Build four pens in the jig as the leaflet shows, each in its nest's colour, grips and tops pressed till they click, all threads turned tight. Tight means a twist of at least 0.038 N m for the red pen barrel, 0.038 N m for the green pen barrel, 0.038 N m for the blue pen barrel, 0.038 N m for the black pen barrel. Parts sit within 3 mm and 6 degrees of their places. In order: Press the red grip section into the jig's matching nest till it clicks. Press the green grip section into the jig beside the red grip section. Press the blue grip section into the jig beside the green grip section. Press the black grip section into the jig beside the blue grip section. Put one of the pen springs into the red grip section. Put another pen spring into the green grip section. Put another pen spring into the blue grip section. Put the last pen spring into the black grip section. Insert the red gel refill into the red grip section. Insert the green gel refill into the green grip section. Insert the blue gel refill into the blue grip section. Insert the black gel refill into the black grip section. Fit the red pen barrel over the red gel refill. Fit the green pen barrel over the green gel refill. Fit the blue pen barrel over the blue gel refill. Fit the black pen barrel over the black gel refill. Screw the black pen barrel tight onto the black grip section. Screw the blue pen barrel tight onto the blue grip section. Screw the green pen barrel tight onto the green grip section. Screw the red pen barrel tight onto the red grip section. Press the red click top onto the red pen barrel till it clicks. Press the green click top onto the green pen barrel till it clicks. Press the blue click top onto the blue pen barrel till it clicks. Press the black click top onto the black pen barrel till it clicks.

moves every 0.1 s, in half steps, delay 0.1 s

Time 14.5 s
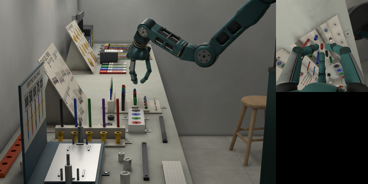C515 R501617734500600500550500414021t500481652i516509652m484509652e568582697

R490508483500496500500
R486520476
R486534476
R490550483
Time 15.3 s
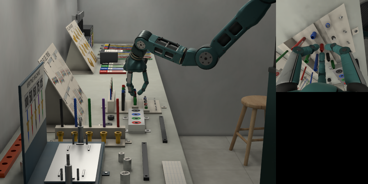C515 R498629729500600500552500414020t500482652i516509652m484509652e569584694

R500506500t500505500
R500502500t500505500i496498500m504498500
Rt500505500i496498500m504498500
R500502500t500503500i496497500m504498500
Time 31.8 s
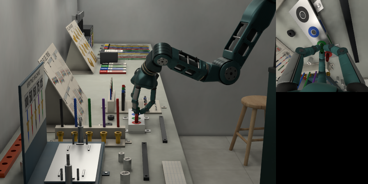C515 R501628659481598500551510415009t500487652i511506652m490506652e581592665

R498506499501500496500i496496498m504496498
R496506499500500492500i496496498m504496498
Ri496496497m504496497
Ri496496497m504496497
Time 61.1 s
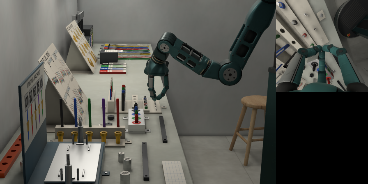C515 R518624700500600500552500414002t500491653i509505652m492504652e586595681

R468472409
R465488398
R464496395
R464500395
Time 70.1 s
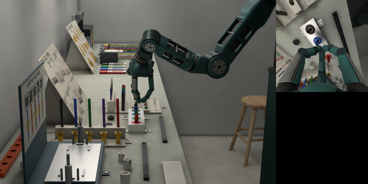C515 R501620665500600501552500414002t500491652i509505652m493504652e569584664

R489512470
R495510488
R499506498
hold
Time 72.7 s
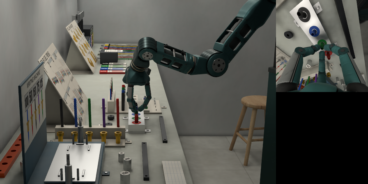C515 R499625659500600500552500414013t500485653i513508652m487507653e569584663

R499494502
R499484502
R502480509
R507482520
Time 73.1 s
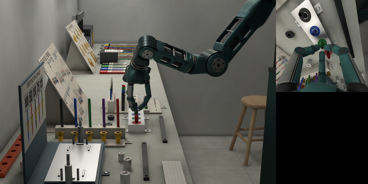C515 R499623660500600500552500414014t500485653i513508652m487508653e568583663

R515490545
R522496572
R529500594
R532500606
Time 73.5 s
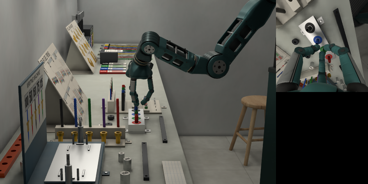C515 R502622670500600500552500414014t500485653i513508652m487508653e571586667

R533500610
R533500610
R533500608
R533500610
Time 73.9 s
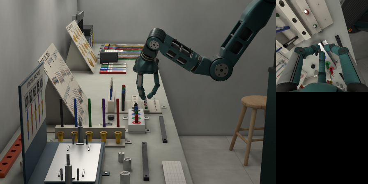C515 R510622696500600500552500414014t500485653i513508652m487508653e579592679

R533504610
R532512608
R531528601
R527546592
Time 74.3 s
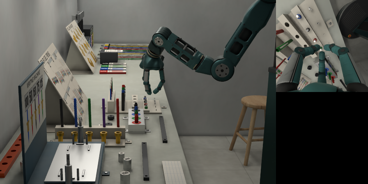C515 R516624718500600500552500414014t500485653i513508652m487508653e584594688

R521552570
R513542545
R506524522
R502512507
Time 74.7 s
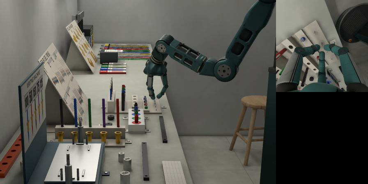C515 R520633729500600500552500414014t500485653i513508652m487508653e587595691

hold
hold
R500500500
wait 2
R500508500
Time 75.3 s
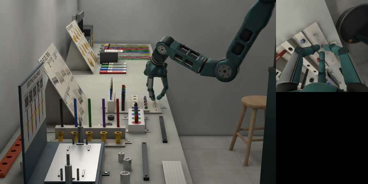C515 R520633729500600500552500414014t500485653i513508652m487508653e588595691

R500518500
R500522500
R500520500t500503500i498499500m503498499
R500516500t500505500i496498500m505497499
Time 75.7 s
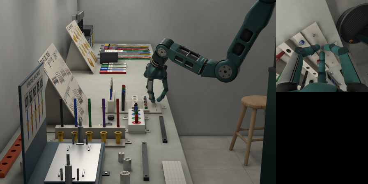C515 R520637729500600500552500414014t500485653i513508652m487508653e588595691

Rt500505500i496498500
R500502500t500505500i496497500m504498500
Rt500505500i496497500m504498500
Rt500501500i499499500m501500500
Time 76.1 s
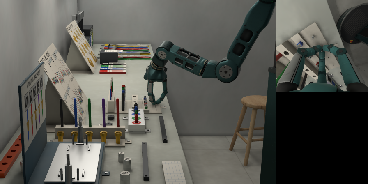C515 R520638729500600500552500414004t500490653i509505653m491505653e589596691

Rt500503498i495497497m504498497
hold
hold
R500492500i497498498
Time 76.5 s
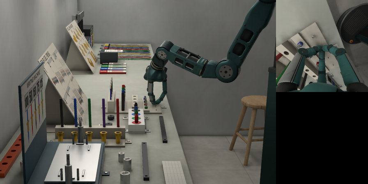C515 R520639729500600500552500414002t500491653i508505653m492505652e589596691

R500478500
R499456498
R498440491
R490432475
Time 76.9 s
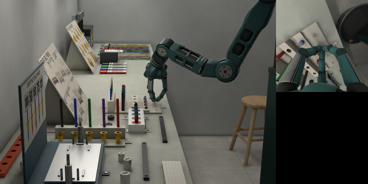C515 R519632728500600500552500414002t500491653i509505652m492505652e587595691

R483434454
R473450431
R467470413
R464486402
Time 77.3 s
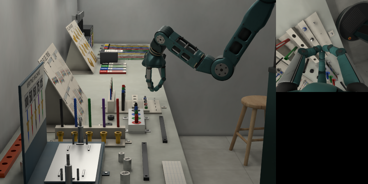C515 R515621718500600500552500414002t500491653i509505652m492505652e581593687

R464496400
R464500400
R463500399
R463500397
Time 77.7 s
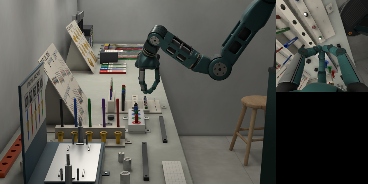C515 R509620700500600501552500414002t500491653i509505652m492505652e577591681

R464500400
R468502411
R472502424
R482508450
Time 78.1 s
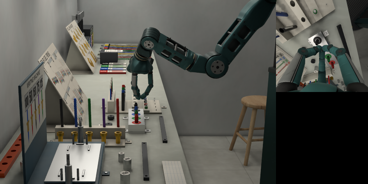C515 R501620677500600501552500414002t500491653i509505652m492505652e570586670

R489512472
R495512488
hold
hold
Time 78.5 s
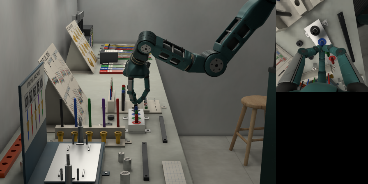C515 R498622672500600500552500414002t500491653i509505652m492505652e569585668

hold
R499504502
R499508502
R500510500
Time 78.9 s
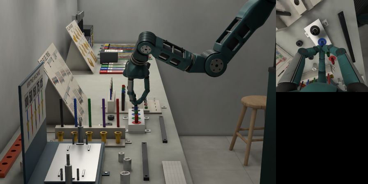C515 R498623672500600500552500414002t500491653i509505652m492505652e569585669

R500510500
R500510500
R502510501
Rt500503498i496498498m502498499
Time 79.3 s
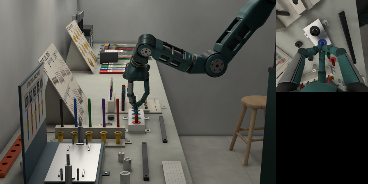C515 R498625672500600500552500414002t500491653i509505652m492505652e570585669

R500506500
hold
hold
R500500500
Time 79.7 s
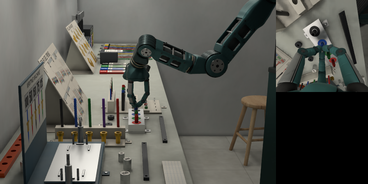C515 R498625672500600500552500414002t500491652i509505652m492505652e570585669

R500496500
R502496501
R501498502
R501502502
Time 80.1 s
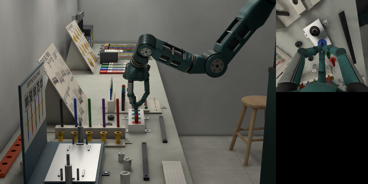C515 R499624672500600500552500414002t500491652i509505652m492505652e570585669

R500504500
R500508500
R500508500
hold
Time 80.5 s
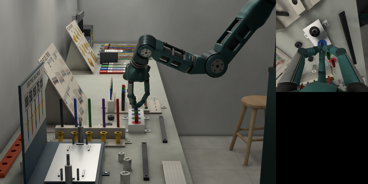C515 R499626672500600500552500414002t500491652i509505652m492505652e570586669

R500504500
hold
hold
R500500500
R500496500
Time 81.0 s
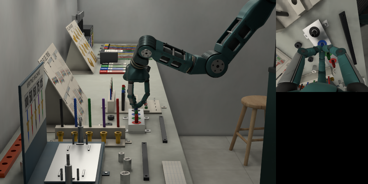C515 R499626672500600500552500414002t500491652i509505652m492505652e570586669

R499496498
hold
R499502498
R499504498t500502499i495498497m504498498
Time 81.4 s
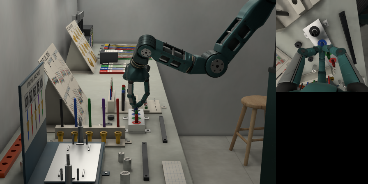C515 R498625672500600500552500414002t500491652i509505652m492505652e570585669

R499504498
R500504500
hold
Ri496499498
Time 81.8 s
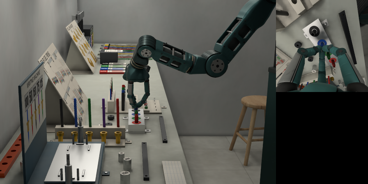C515 R498625672500600500552500414002t500491652i508505652m492505652e570585669

hold
hold
hold
R498500499
